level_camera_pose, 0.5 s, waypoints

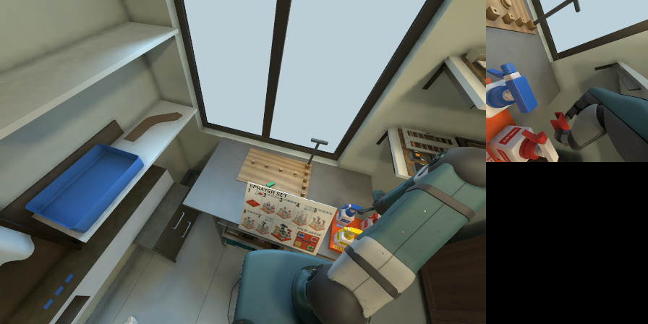R 638 800 354, 47 87 -15, 31 0 95, 7, tips 15 31 124, 15 61 125, 7 45 63. Base. Camera 1028, 0 79 61, 100 0 0
R660700338547587485531500595007t500500500i500500500m500500500 B500500500

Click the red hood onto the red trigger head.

R667699329546587481538500592000t502516494i503483494 B500500501
